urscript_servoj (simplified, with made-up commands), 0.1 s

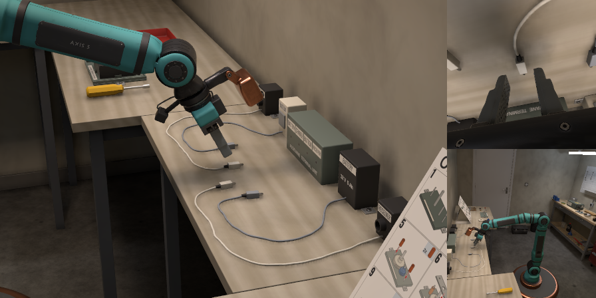R joints 21 -3 110 6 47 -13, 672 -215 913, 43 -8 -90, 18 98 0, 32. Camera 61 -1585 1567, 37 84 -40, 91 -41 -2
servoj([0.3640, -0.0547, 1.9274, 0.1046, 0.8237, -0.2324])
rq_move(182)

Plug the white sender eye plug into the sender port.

servoj([0.3620, -0.0299, 1.9425, 0.1129, 0.7841, -0.2470])
